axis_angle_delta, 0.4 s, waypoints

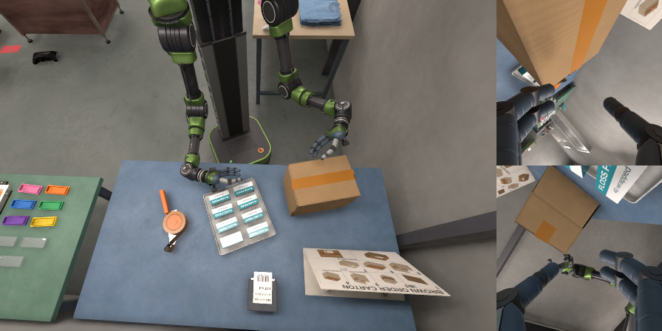R 566 -185 929, 28 95 -14, -75 12 -65, 50, tips 0 -34 146, 12 33 147, -12 33 147. L 662 153 1061, 38 -84 -38, 67 -3 74, 60, tips 0 39 145, 12 -38 146, -12 -38 147. Base. Camera 965 -271 1910, -40 14 -91, 38 92 -3

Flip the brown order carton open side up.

right position: 0.0 0.1 0.0; gripper: 5.0; thumb: 0.0 0.0 0.0; index: 0.0 0.0 0.0; middle: 0.0 0.0 0.0
left position: 0.0 0.1 0.0; gripper: 6.0; thumb: 0.0 0.1 0.0; index: 0.0 0.0 0.0; middle: 0.0 0.0 0.0
base: 7.7 8.4 0.2
